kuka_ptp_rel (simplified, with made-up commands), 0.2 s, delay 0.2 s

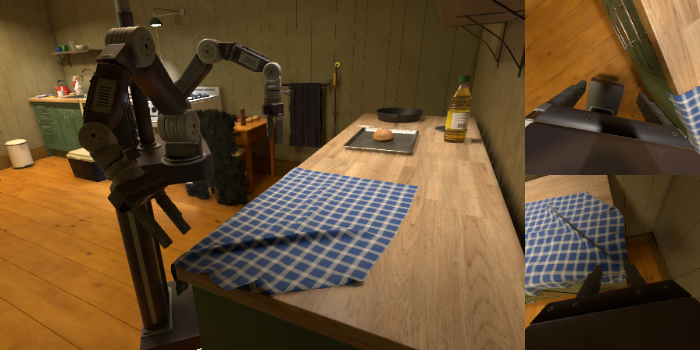R joints 120 30 115 66 46 -130, 16 -606 956, 50 -46 -73, -68 -73 0, 47. L joints -27 33 84 0 63 27, 436 -5 984, 0 0 -100, 0 -100 0, 110. Torso joints 640. Camera 52 -1214 1297, 24 90 -35, 96 -28 -5

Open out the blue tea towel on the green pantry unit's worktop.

R: PTP_REL {A1 -7.85, A2 -4.10, A3 -1.34, A4 -8.15, A5 -5.68, A6 20.21}
